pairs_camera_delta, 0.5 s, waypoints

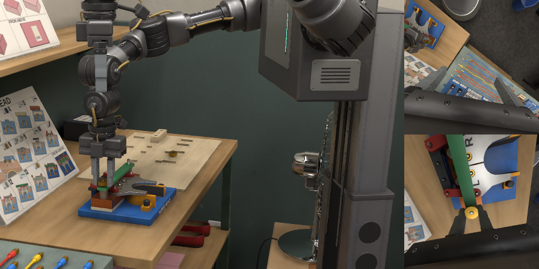R -254 119 1592, -3 96 28, 97 9 -20, 27. L -201 -109 1228, -3 96 28, 16 28 -95, 110. Base. Camera 665, 3 -96 -28

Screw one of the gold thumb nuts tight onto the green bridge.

R: position x=+0 y=+0 z=+1 rotation rx=-0.4 ry=+15.4 rz=+4.5 grip=-27 | L: position x=+0 y=+0 z=+1 | base forward=+0 left=+0 turn_left=+0.0
